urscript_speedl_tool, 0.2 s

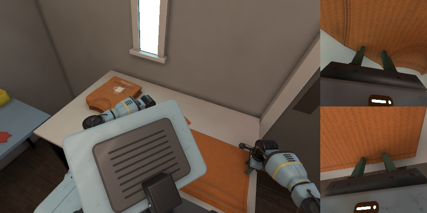R 526 872 440, 0 100 1, 41 -1 91, 49. L -32 872 704, 0 100 0, -41 0 -91, 48. Base. Camera 887, 4 70 71, 100 -5 0

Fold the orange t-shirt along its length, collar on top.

speedl(in_tool([-0.001, 0.000, 0.007, 0.02, 0.03, 0.00]), a=5) # right
rq_move(150) # right
speedl(in_tool([-0.001, 0.000, -0.003, 0.00, 0.00, 0.00]), a=5) # left
rq_move(151) # left
set_base([0.000, 0.000, 0.00])
